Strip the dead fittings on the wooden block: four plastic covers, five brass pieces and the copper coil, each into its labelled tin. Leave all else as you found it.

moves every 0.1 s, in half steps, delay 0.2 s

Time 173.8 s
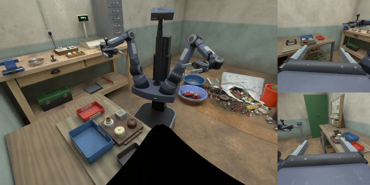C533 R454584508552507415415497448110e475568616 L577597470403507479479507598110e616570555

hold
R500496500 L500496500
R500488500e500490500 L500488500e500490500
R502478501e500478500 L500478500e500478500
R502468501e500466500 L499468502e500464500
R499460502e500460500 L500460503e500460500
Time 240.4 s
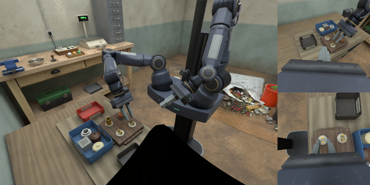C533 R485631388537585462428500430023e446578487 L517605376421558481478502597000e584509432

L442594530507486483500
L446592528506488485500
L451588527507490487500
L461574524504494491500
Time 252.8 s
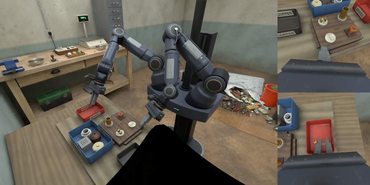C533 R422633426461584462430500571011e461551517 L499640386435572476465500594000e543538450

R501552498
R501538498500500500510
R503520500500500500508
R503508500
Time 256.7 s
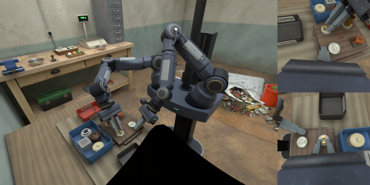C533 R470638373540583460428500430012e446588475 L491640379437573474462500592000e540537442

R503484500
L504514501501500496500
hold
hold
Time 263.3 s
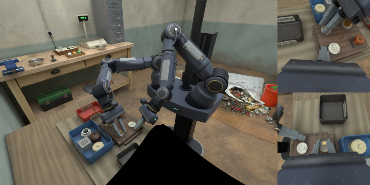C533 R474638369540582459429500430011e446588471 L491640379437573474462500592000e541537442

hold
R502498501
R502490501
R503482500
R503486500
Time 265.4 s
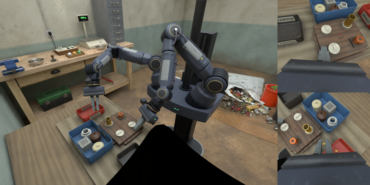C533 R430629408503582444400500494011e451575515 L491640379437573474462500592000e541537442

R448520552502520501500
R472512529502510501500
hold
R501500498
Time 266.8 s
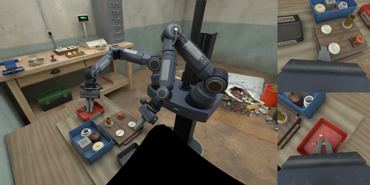C533 R419644418495583444400500509011e453581521 L491640379437573474462500592000e541537442

hold
hold
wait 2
R501462498 L502486501501502496500
R504428498 L495458504501508496500
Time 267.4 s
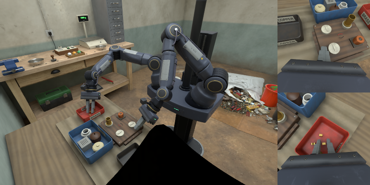C533 R419645418494583444401500510020e453581521 L491640379437573474462500592000e541537442

R517410487 L473436510502528497500e547430438
R532424476500498500526 L454442516502548494500e527452435
R554450452500494500500 L437472519500560493500e483500458
R574476438500492500500 L431508524500562493500e446542479
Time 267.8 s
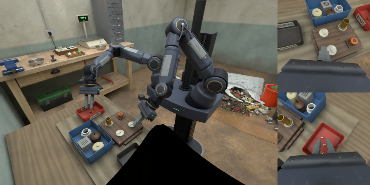C533 R421631416494583444401500510020e454571520 L486632381436575483475500597000e548526433

R585492430500490500500 L446532520500550493500e435558491
R585498430500488500500e484492447 L468534514501534496500e450548491
R586498429500488500500e483496441 L487520508
R583500432500488500500 L498508503502504501500
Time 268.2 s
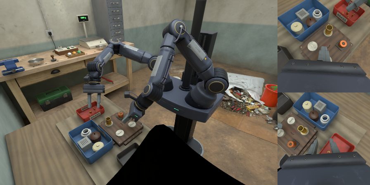C533 R436626403498583444400500504046e452567511 L473634384439579508514500599000e538535429

R571500442500492500500
R553500457500494500500
R530498475 L502498501
R515500489
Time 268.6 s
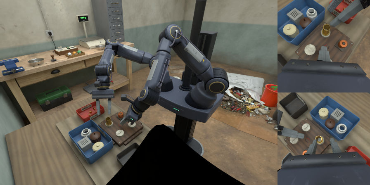C533 R452627390502583444400500497046e450565499 L472635385439579511518500598000e537537429

R507500497
hold
hold
hold
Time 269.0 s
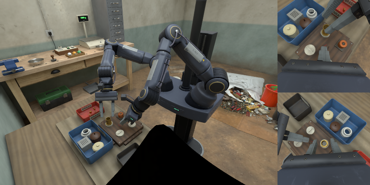C533 R454627388503583444400500496046e450564498 L472635385439579511518500598000e537537429

hold
R503522500 L504516498
R504546498 L504532498
R504550498 L504534498
R503536500502500501460 L503522500
R504518501502500501460 L503512500
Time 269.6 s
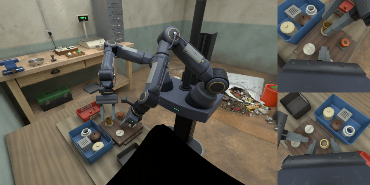C533 R454634388503583444400500496046e449568497 L472640385439579511518500598000e534540428

R503504500500500500460 L503514500
R500490500
R500482500
R501486498500500500470
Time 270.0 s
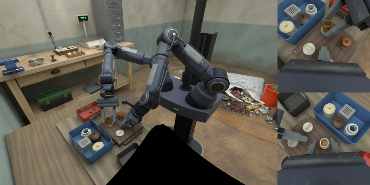C533 R455636388503583444400500496030e448568496 L472640385438578511518500598000e534540427

R506490499
hold
hold
hold
hold
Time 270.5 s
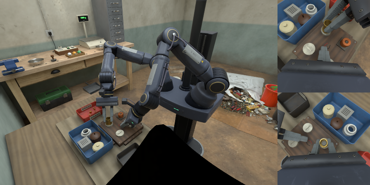C533 R454635388502583445400500496025e449568496 L472640385438578512518500598000e534540427

hold
R504486501
R504480501
R504480501
R500490500
R500494500
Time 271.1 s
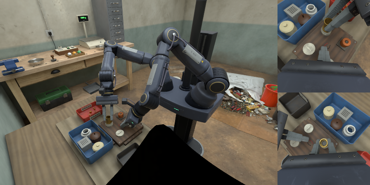C533 R455632388503583444400500496025e449567497 L472640385438578512518500598000e534540427

hold
hold
hold
R482490512500504500500
R458484524500512500500e506496526
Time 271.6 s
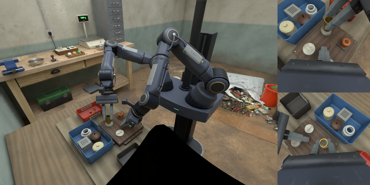C533 R454632388503583444400500496025e449566497 L472640385438578512518500598000e534540427

R428488539500536500500e513480534
R408498550502558501500e519460528
R399504558500576503500e524446515
R401506559500582503500e522448501
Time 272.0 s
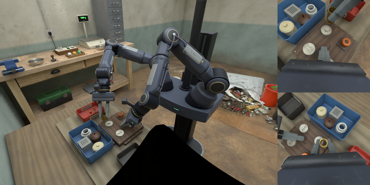C533 R443630394493583445401501514025e452562503 L472640385438578512518500598000e534540427

R401506559499584502500e516460492
R406506556500576500500
R421504549500558500500
R439502540502540501500
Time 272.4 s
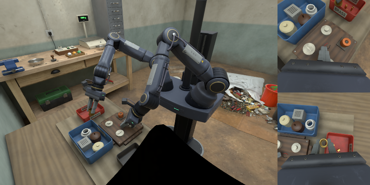C533 R421632406464583458425501566025e455554502 L472640385438578512518500598000e534540427

R470500521502518501500
R491498506
hold
hold
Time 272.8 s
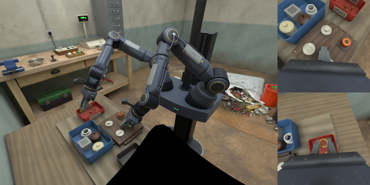C533 R410632413454583468443500582025e455554501 L472640385438578512518500598000e534540427

hold
R500526500
R500552500
R500556500
R503538500499500502510e488528499
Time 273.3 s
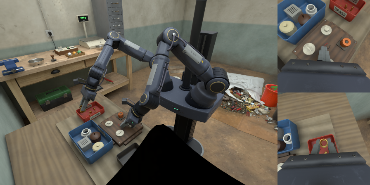C533 R410636413455583469443500582025e453557501 L472640385438578512518500598000e534540427

R504520501499500502508
R502508501
hold
hold
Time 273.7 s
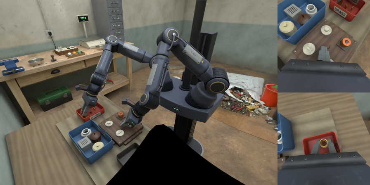C533 R410643413454583468443500582032e452560500 L472640385438578512518500598000e534540427

hold
hold
R503498500
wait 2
R503458500
R508420499500498500515
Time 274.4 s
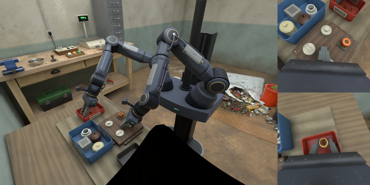C533 R410644413454583468443500582033e452560500 L472640385438578512518500598000e534540427

R543420491500488500500
R582448485501476498500e524460517
R607474478503456500500e518476523
R619490475503440500500e513490527
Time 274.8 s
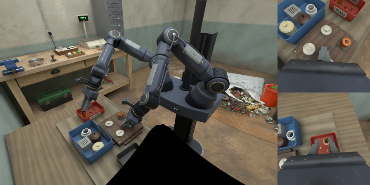C533 R419630412457583464436500577045e457550503 L472640385438578512518500598000e534540427

R630500473501428498500e507504527
R629504474502424497500e498518523
R628506476502426497500e488528513
R625508476501430498500e482534504
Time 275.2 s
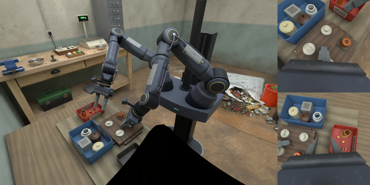C533 R445629407479584450407499538048e459550508 L472640385438578512518500598000e534540427

R604508481501448498500e483528493
R581508487501466498500e488518486
R550506492500482500500e493510490
R525502496500492500500
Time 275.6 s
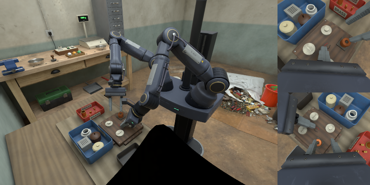C533 R466630403500585447400500500048e456555507 L472640385438578512518500598000e534540427

R510500497
hold
hold
hold
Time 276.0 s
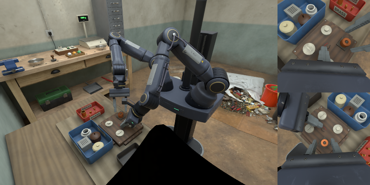C533 R470631403502585447400500496048e455556506 L472640385438578512518500598000e534540427

hold
R500518500
R500536500
R503538500500498500500
R503528500
R503514500
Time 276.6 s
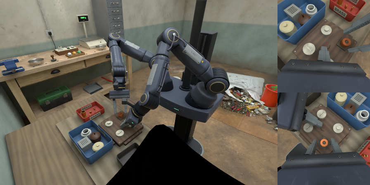C533 R469636403502585447400500496048e454558505 L472640385438578512518500598000e534540427

R503504500
hold
R503498500500500500460
R503498500500500500460
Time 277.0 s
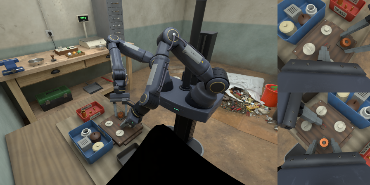C533 R469639403503585447400500495048e453559505 L472640385438578512518500598000e534540427

R501498498500500500460
R500500500500500500460
R504500501500500500500
hold
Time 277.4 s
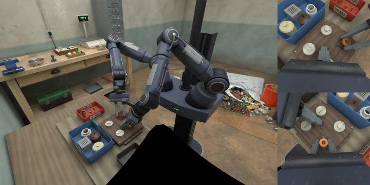C533 R469639403503585447400500495028e453559505 L472640385438578512518500598000e534540427

R504498501
R504490501
R504482501
R503484500
hold
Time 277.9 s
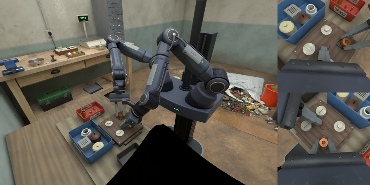C533 R469638403502585447400500496028e453559505 L472640385438578512518500598000e534540427

hold
hold
R503496500 L504478501
R503488500 L506438499
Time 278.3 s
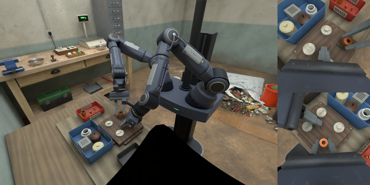C533 R469636403503585447400500496028e454558505 L472640385438578512518500598000e534540427

R504462501 L508402499498502499500
R505442493 L521394498498504499540
R515452459e496490468 L550410492500508500540
R524474419500498500500 L579432485500514500540
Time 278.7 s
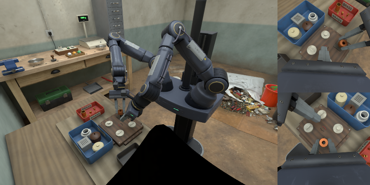C533 R469630402503585447400500496028e456554506 L474624384440579512519500598000e543530430

R532494390500496500500 L598452479500520500540
R533504386499494502500 L607466481500522500540
R536510385499494502500 L613478483502524501540
R535512390499494502500 L612486484500524500540
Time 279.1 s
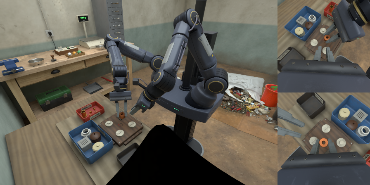C533 R475627382504585447400500493028e452557486 L493612381441579519531501595031e556519426

R534512391500494500500e503540389 L612492482501524498535
R533512388500492500500 L609494482501522498500
R533514386499494502500 L598498484500516500500
R532514390499494502500 L578500487500512500500
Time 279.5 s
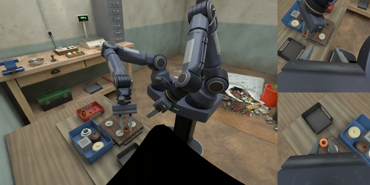C533 R482630362507585448401501488028e452562468 L513610378445579528545500589080e565514419

R528512407 L546500494
R520510431497498500500
R510506463
hold
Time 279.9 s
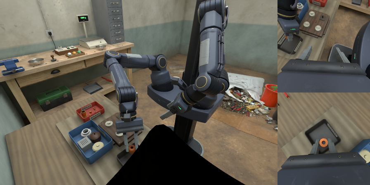C533 R489633338508585448401500484028e460571443 L526610376447578531551500586080e572511414

hold
hold
hold
R502498501
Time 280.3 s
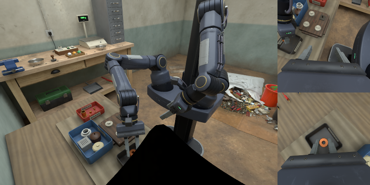C533 R489633337508585447401500484028e461571442 L526610376447579531551500586080e572511414

hold
R500498503
L500500503
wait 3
R500524503
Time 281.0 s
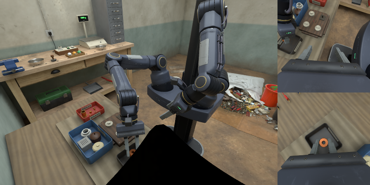C533 R489633337508585447401500484028e461571442 L526610376447579531551500586080e572511414

R501550506500498500500
R501554506
R500538503500500500510
R500522503500500500509
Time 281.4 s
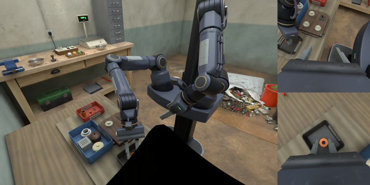C533 R489640337509585448401500484028e460574441 L526610376447579531551500586080e572511414

R502508501
hold
hold
hold
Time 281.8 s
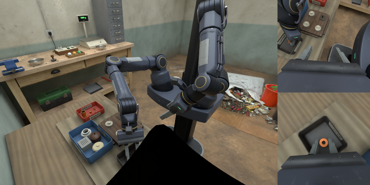C533 R489645337509585448401500484037e460577441 L526610376447579531551500586080e572511414

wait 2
R500460503
R500422503e500470510
R504396505 L503498502
R505396513500500500540
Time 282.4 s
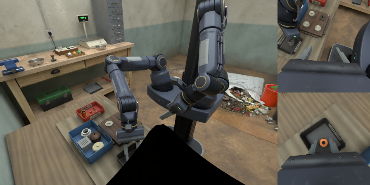C533 R489637338509585447401500484037e460573442 L526610376447579531551500586080e572511414

R512398535500500500540
R519414560500500500540
R525440582500500500540
R530462593500500500540
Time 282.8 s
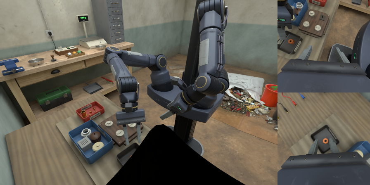C533 R491616345508585447401500484038e460561449 L526610376447579532551500586080e572511413

R528480589501500498527
R523492571e492482553
R514500542
hold
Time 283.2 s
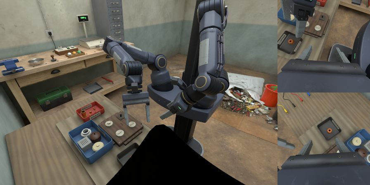C533 R496610362509584447401500484080e458553464 L526610376447579531551500586080e572511413

hold
hold
hold
hold
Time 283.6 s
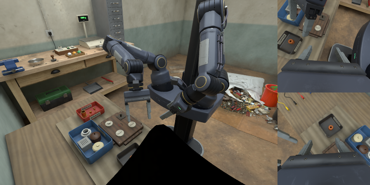C533 R496611364509585447401500484080e457553465 L526610376447579531551500586080e572511414

hold
hold
hold
hold
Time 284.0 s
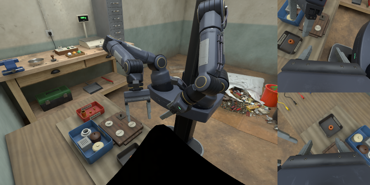C533 R496611364509585448401501484080e457553465 L526610376447579531551500586080e572511414

hold
hold
hold
hold
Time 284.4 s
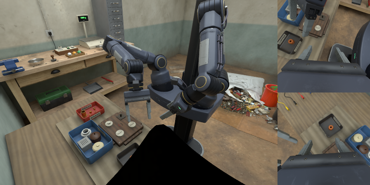C533 R496611364509585448401501484080e457553465 L526610376447579531551500586080e572511414

done
